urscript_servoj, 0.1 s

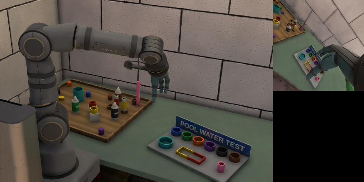R joints 55 -11 -12 110 34 68 -75, 275 -266 1158, 0 0 -100, 100 -2 0, 70, tips 13 -3 104, 20 77 106, 5 81 105. Torso joints 577. Base. Camera -744 -634 1692, 82 36 -44, 41 -91 2
servoj([0.9618, -0.1932, -0.2012, 1.9202, 0.5902, 1.1789, -1.3074])
rq_move(35)
set_thumb([0.013, -0.003, 0.104])
set_index([0.020, 0.077, 0.106])
set_middle([0.005, 0.081, 0.105])
set_torso([0.577])
set_base([0.000, 0.000, 0.0000])

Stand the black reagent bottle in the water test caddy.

servoj([0.9040, -0.2918, -0.0717, 2.0272, 0.5561, 1.0464, -1.1046])
rq_move(85)
set_thumb([0.013, 0.004, 0.105])
set_index([0.020, 0.070, 0.105])
set_middle([0.005, 0.069, 0.105])
set_base([0.000, 0.000, -0.0001])
